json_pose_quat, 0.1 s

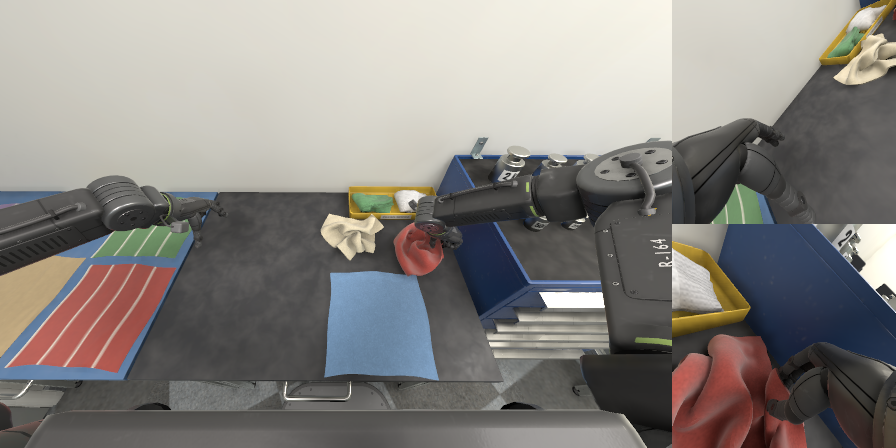R 520 -314 832, 0 0 -100, 24 -97 0, 18, tips 13 21 104, 20 52 106, 5 53 106, -8 33 56, -18 33 50. L 480 311 962, 0 0 -100, -97 26 0, 81, tips 13 10 103, 20 -89 104, 5 -89 105, -8 -34 56, -17 -33 50. Base. Head 0 50. Camera 131 1 1397, 64 0 -77, 0 -100 0
{"right": {"position": [0.520, -0.314, 0.832], "rotation": [0.000, 0.993, 0.122, 0.001], "gripper": 0.018, "thumb": [0.013, 0.021, 0.104], "index": [0.020, 0.052, 0.106], "middle": [0.005, 0.053, 0.106], "ring": [-0.008, 0.033, 0.056], "little": [-0.018, 0.033, 0.050]}, "left": {"position": [0.480, 0.311, 0.962], "rotation": [0.002, 0.608, -0.794, 0.000], "gripper": 0.081, "thumb": [0.013, 0.010, 0.103], "index": [0.020, -0.089, 0.104], "middle": [0.005, -0.089, 0.105], "ring": [-0.008, -0.034, 0.056], "little": [-0.017, -0.033, 0.050]}, "base": [0.000, 0.000, 0.000], "head": [-0.001, 0.874]}

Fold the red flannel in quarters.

{"right": {"gripper": 0.008, "thumb": [0.013, 0.026, 0.104], "index": [0.020, 0.045, 0.105], "middle": [0.005, 0.047, 0.105], "ring": [-0.008, 0.034, 0.055], "little": [-0.018, 0.033, 0.049]}, "left": {"thumb": [0.013, 0.011, 0.103]}, "head": [0.001, 0.874]}
